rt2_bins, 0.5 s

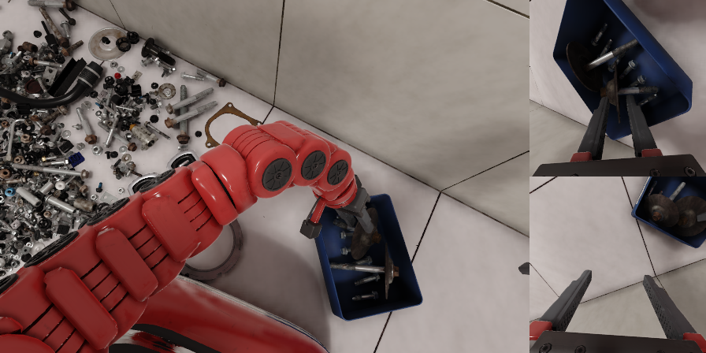R 448 -396 261, 8 -5 -100, 59 81 1, 80. L 485 -155 93, -6 -55 -83, 9 83 -56, 26. Camera 319 -5 728, 28 9 -96, 38 -92 2

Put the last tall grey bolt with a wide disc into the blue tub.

0 128 128 128 128 128 128 0 130 148 179 129 127 129 38
